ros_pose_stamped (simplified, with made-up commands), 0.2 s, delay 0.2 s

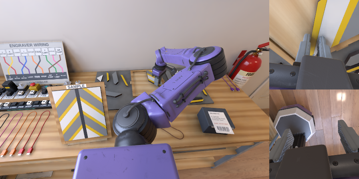R 377 -312 146, 0 0 -100, 0 -100 0, 94. L 257 692 37, 0 0 -100, 70 71 0, 19. Base. Head 86 45. Camera 56 81 594, 5 71 -71, 100 -7 0
right_pose: {position: {x: 0.3769, y: -0.3123, z: 0.1458}, orientation: {x: 1.000, y: 0.000, z: 0.000, w: 0.000}}
right_gripper: {position: 0.0940}
left_pose: {position: {x: 0.2565, y: 0.6925, z: 0.0370}, orientation: {x: 0.378, y: 0.926, z: 0.000, w: 0.001}}
left_gripper: {position: 0.0187}
base: {forward: 0.0000, left: 0.0000, turn_left: 0.000}
head: {pan: 1.500, tilt: 0.785}

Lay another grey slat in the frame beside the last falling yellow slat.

right_pose: {position: {x: 0.3770, y: -0.3120, z: 0.1460}, orientation: {x: 1.000, y: 0.000, z: 0.000, w: 0.000}}
left_pose: {position: {x: 0.2319, y: 0.7016, z: 0.0574}, orientation: {x: 0.403, y: 0.915, z: 0.000, w: 0.002}}
left_gripper: {position: 0.0587}
